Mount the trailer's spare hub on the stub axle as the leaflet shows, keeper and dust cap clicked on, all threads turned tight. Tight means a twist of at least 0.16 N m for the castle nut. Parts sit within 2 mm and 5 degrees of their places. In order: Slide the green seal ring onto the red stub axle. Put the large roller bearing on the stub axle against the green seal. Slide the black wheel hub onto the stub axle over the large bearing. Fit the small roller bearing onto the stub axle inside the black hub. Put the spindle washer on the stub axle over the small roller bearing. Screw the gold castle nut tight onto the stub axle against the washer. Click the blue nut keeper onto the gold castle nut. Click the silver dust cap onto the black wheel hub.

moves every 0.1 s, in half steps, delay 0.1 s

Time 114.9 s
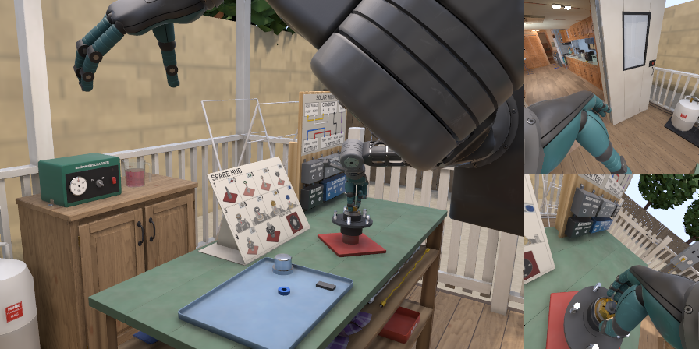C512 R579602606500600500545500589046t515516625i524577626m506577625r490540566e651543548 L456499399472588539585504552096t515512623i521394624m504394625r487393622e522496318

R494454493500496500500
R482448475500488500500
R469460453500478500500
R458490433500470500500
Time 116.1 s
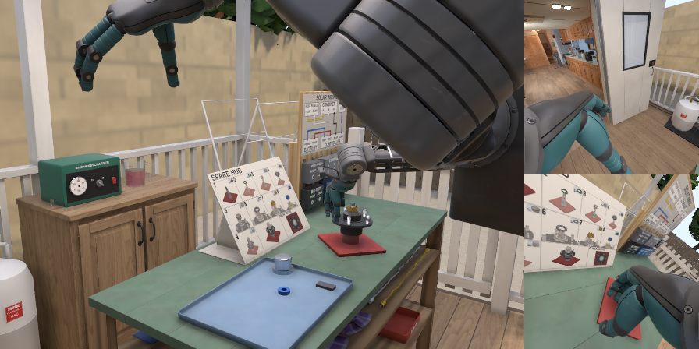C512 R554602568500600500484500599046t515516625i524577626m506577625r490540566e649546546 L456499399472588539585504552096t515512623i521394624m504394625r487393622e522496318

R445522417500462500500
R447524418498460499500
R445526417497460501500
R446526420499462502500
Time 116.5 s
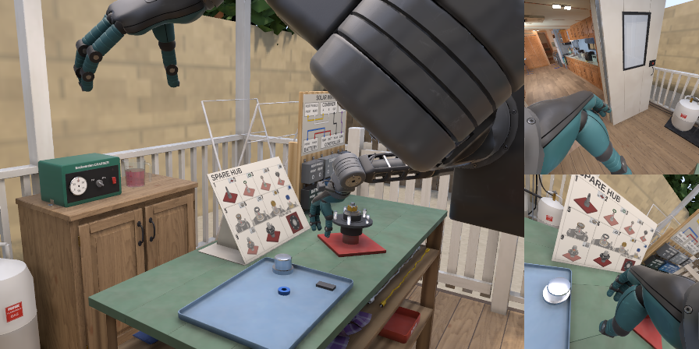C512 R543607551501600500457500590046t515516625i524577626m506577625r490540566e643550544 L456499400472588539585504552096t515512623i521394624m504394625r487393622e522496318

R447524418500462500500e463512490
R447524418500462500500e459508490
R446522420499462502500
R447526418499462502500
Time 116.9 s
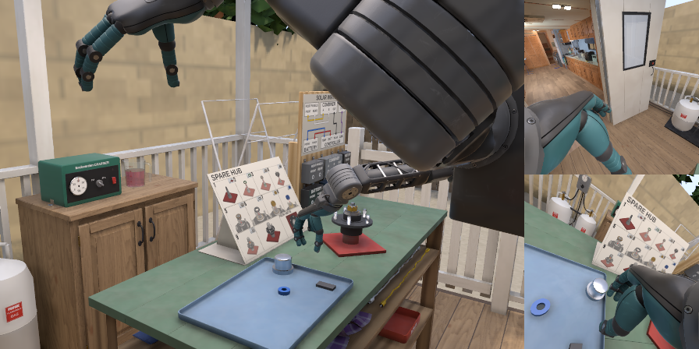C512 R531612534500600500435500576046t515516625i524577626m506577625r490540566e635552542 L456499400472588539585504552096t515512623i521394624m504394625r487393622e522496318

R446524420500462500500
R449522423500464500500
R457518435500468500500e461504484
R468516451497476501500e470500490
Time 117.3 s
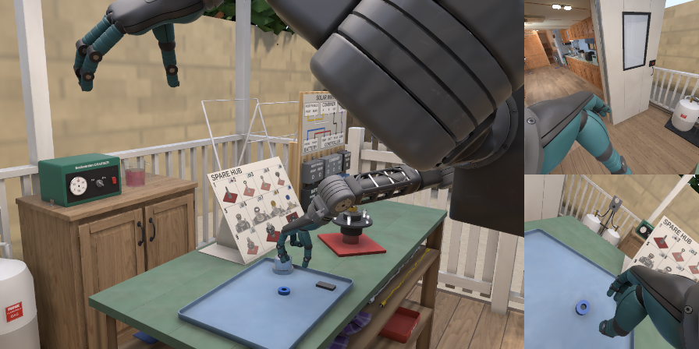C512 R521617518501600500417500557046t515516625i524577626m506577625r490540566e626555538 L456499399472588539585504552096t515512623i521394624m504394625r487393622e522496318

R480510470499486502500
R491504486500494500500
R499500497500498500500
hold
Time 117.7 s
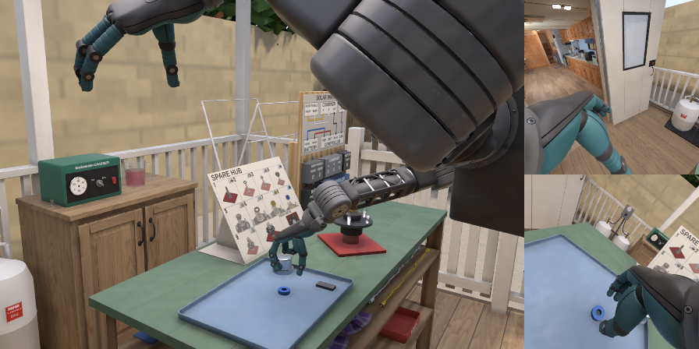C512 R518618514500600500414500551046t515516625i524577626m506577625r490540566e623555537 L456499399472588539585504552096t515512623i521394624m504394625r487393622e522496318

R501500503
hold
hold
hold
R497520501t500501500
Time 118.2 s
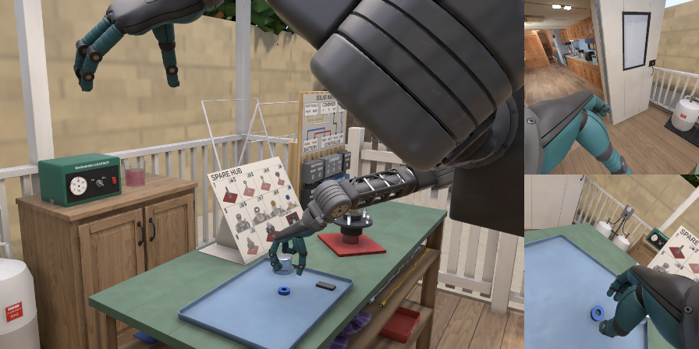C512 R519618515500600500414500551046t515516625i524577626m506577625r490540566e624555537 L456499400472588539585504552096t515512623i521394624m504394625r487393622e522496318

R492540503
R490556503
R490556504
R494550504
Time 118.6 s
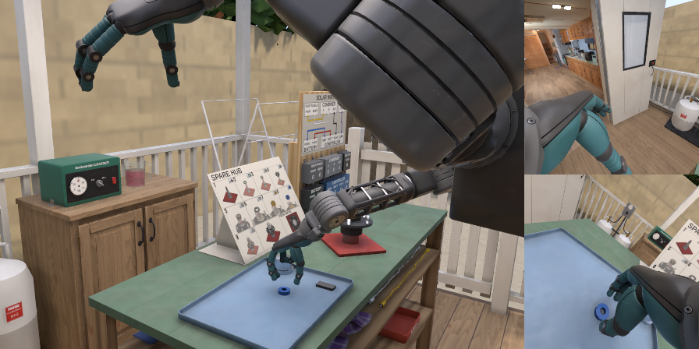C512 R517628515500600500414500551045t515517625i524577626m506577625r490540566e622559534 L456499399472588539585504552096t515512623i521394624m504394625r487393622e522496318

R497538503
R498520499
hold
hold
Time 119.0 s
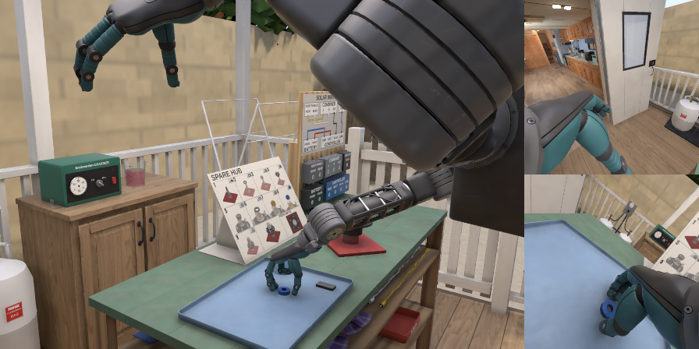C512 R516633516500600500414500551045t515517625i524577626m506577625r490540566e621561532 L456499400472588539585504552096t515512623i521394624m504394625r487393622e522496318

R502502501i499500500
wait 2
Rt500513500i500487500m500488500
hold
Rt500513500i500486500m500487500
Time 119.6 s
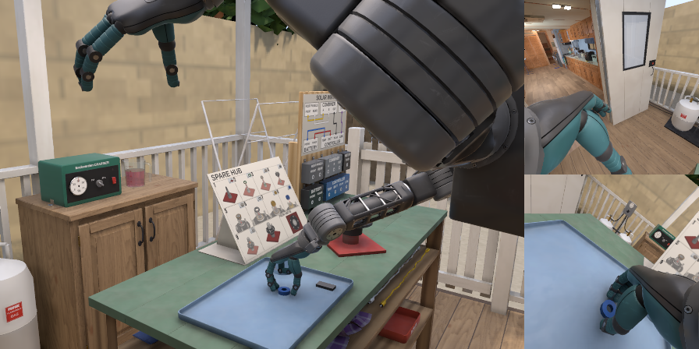C512 R516632516500600500414500551028t515525625i524568626m506568626r490540566e622561532 L456499400472588539585504552096t515512623i521394624m504394625r487393622e522496318

Rt501505498i500497499m500498499
Rt501512496i499496498m500497498r500501498
Rt502519494i499494497m500495497r500500497
Ri499492498m500493497r500500497
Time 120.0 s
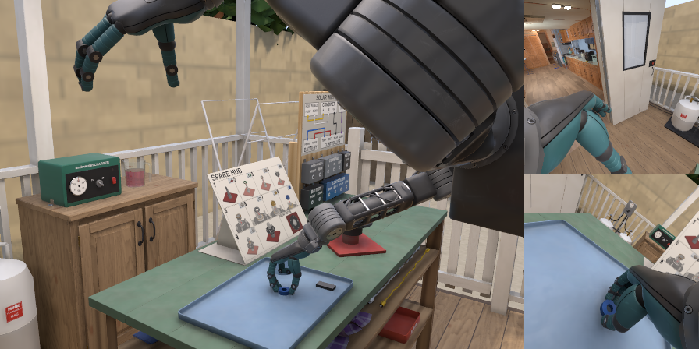C512 R516633516500600500414500551025t515527624i524567625m506567625r490541564e622561532 L456499399472588539585504552096t515512623i521394624m504394625r487393622e522496318

Ri499490498m500492497r500500497
Rr500500497
Rr500500497
Rr500500497
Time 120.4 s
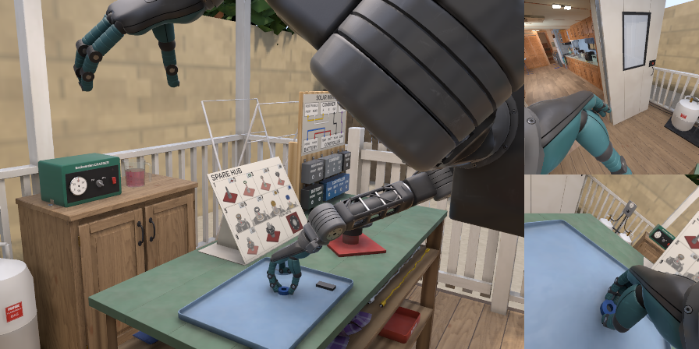C512 R516633516500600500414500551024t515527624i525566626m506567625r490540560e622561532 L456499400472588539585504552096t515512623i521394624m504394625r487393622e522496318

R501496498
R501486498i498491497r500501497e497488507
R500472500
R500460504
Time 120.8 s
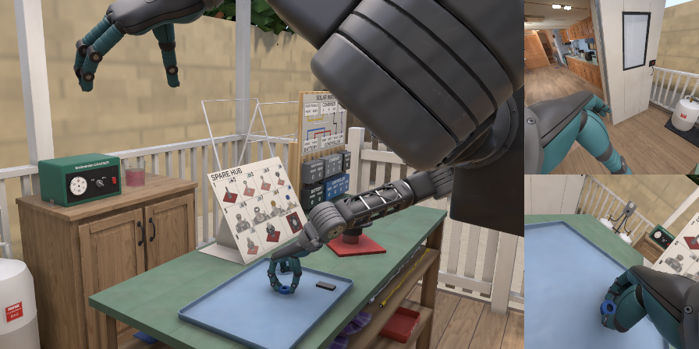C512 R517630516500600500414500551024t515527624i524566625m506567625r490541557e622559533 L456499400472588539585504552096t515512623i521394624m504394625r487393622e522496318

R510452517r500501499
R527448541
R545452565500502500500
R555458578e565464541
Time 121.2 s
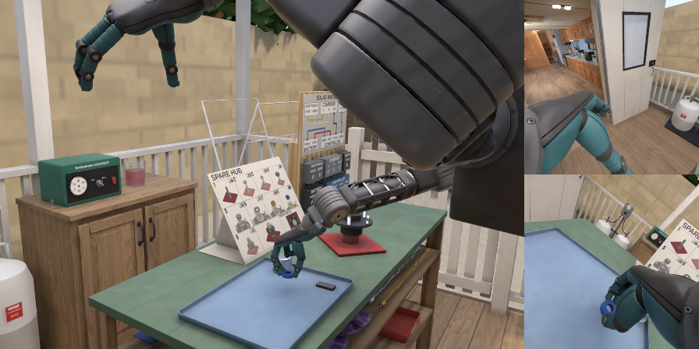C512 R522620523500600500414500551024t515527624i524566625m506567625r490542556e628555539 L456499400472588539585504552096t515512623i521394624m504394625r487393622e522496318

R560464582498502499500e569462538
R560466587500504500500e569462532
R560466587
R561466585500502500500
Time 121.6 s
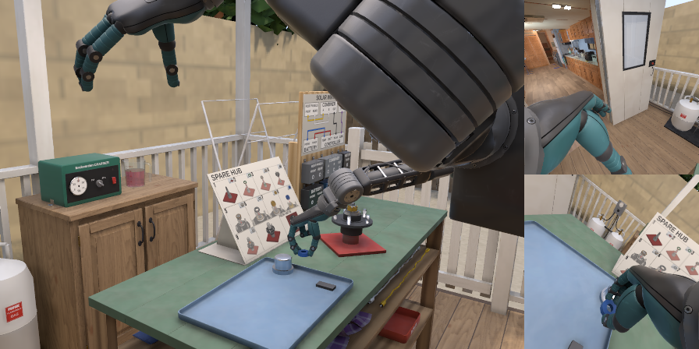C512 R534613540500600500415500553024t515527624i524566625m506567625r490542556e643547546 L456499400472588539585504552096t515512623i521394624m504394625r487393622e522496318

R560464587498502499500
R560466587500504500500
R559466584e558460510
R559466584501502498500
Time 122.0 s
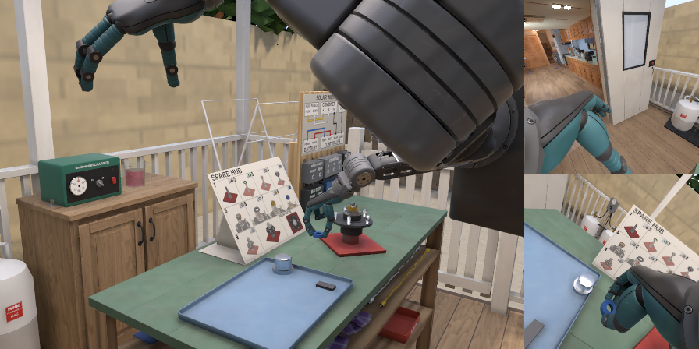C512 R546606558500600500416500555024t515527624i524566625m506566625r490542556e656540549 L456499399472588539585504552096t515512623i521394624m504394625r487393622e522496318

R559464588
R560466587498504499500
R561466585
R561468585500504500500
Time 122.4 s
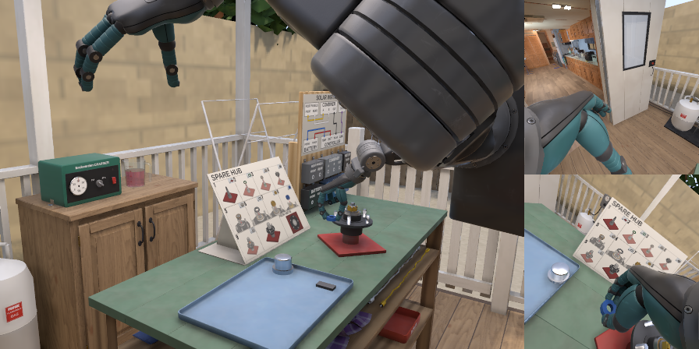C512 R559598576500600499417501556024t515527624i524566625m506566625r490542556e667533549 L456499399472588539585504552096t515512623i521394624m504394625r487393622e522496318

R560472587
R561478589500502500500e529476497
R560486587500502500500e525478497
R557492583500504500500
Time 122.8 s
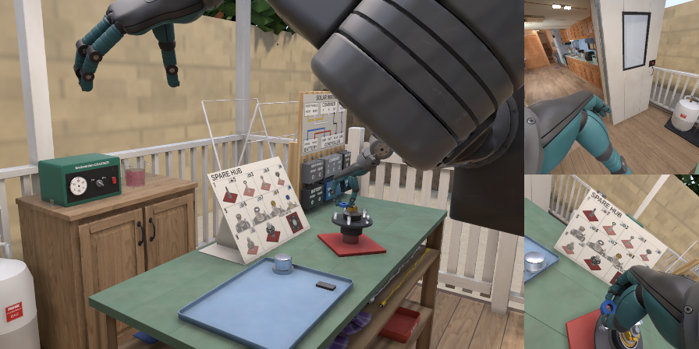C512 R571593594500600500418500558024t515527624i524566625m506566625r490542556e674528548 L456499400472588539585504552096t515512623i521394624m504394625r487393622e522496318

R549498567
R536500551
R522504530
R509502514
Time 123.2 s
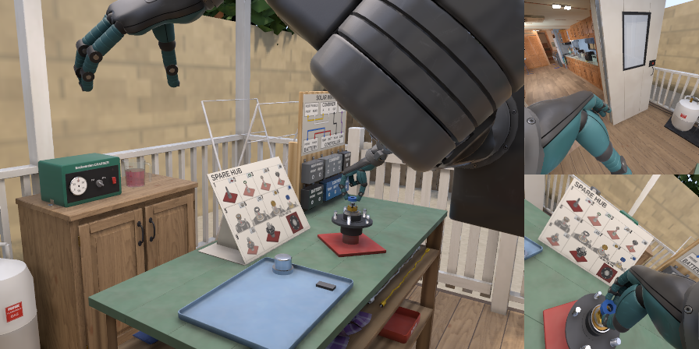C512 R579593605500600499419501559024t515527624i524566625m506566625r490542556e675527548 L456499400472588539585504552096t515512623i521394624m504394625r487393622e522496318

hold
hold
hold
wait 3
R498506499
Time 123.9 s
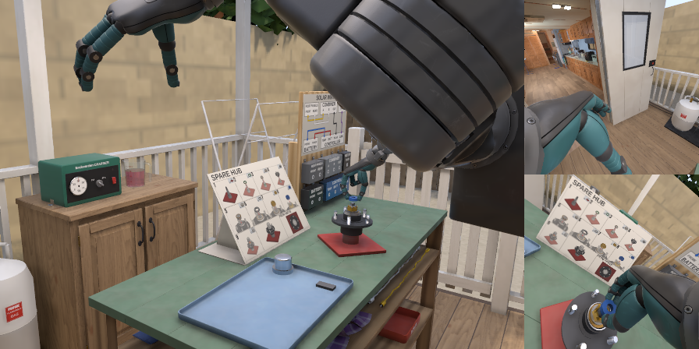C512 R579593606500600500419500559024t515527624i524566625m506566625r490542556e675527548 L456499400472588539585504552096t515512623i521394624m504394625r487393622e522496318

R497512501
R497512501
R500510500
R500508500
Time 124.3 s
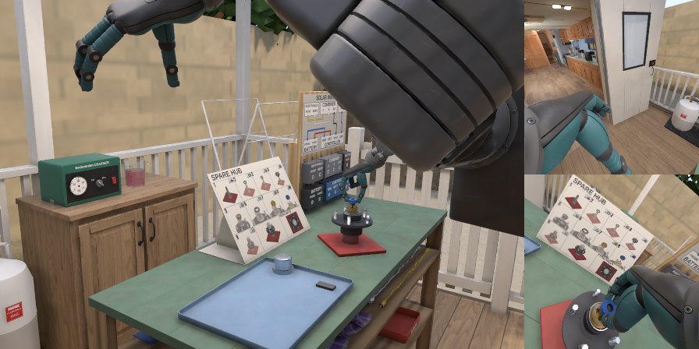C512 R579595606500600500419500559024t515527624i524566625m506566625r490542556e675528548 L456499400472588539585504552096t515512623i521394624m504394625r487393622e522496318

R500510500
R500510500
R500512500
R500508500
